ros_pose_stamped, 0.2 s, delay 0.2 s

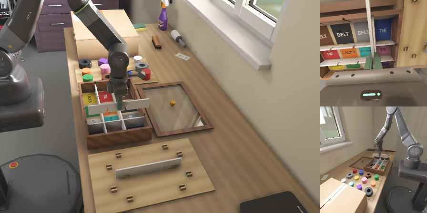R 469 -162 129, 0 -1 -100, -2 -100 1, 5. Base. Camera 290 -1059 853, 29 73 -62, 95 -31 8
pose: {position: {x: 0.4692, y: -0.1625, z: 0.1292}, orientation: {x: 1.000, y: -0.008, z: 0.000, w: 0.003}}
gripper: {position: 0.0050}
base: {forward: 0.0000, left: 0.0000, turn_left: 0.000}

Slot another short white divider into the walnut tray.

pose: {position: {x: 0.4565, y: -0.0851, z: 0.1136}, orientation: {x: 1.000, y: -0.008, z: 0.000, w: 0.001}}
gripper: {position: 0.0001}
base: {forward: -0.0002, left: -0.0002, turn_left: 0.000}
